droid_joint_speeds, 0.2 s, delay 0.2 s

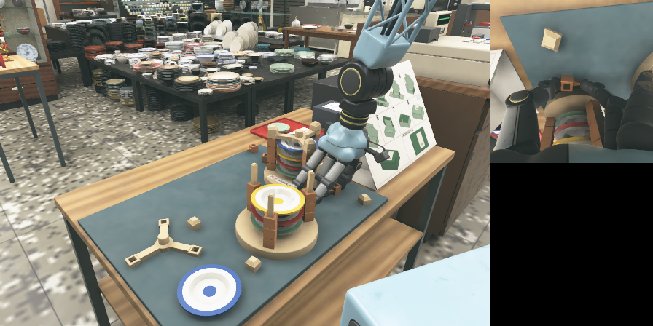R joints 23 46 14 117 -26 13 -96, 650 -103 37, 12 5 -99, -29 96 1, 34, tips 0 -30 176, 30 121 160, 0 27 178, -30 119 162. Torso joints 535. Camera 54 342 480, 83 -29 -47, -33 -94 0

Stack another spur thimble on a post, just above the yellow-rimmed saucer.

[0.04, -0.07, 0.05, 0.02, 0.01, 0.05, -0.01, 0.88, 0.000, 0.006, 0.000, 0.000, -0.015, 0.010, 0.000, 0.000, 0.000, 0.000, -0.017, 0.009, 0.000]
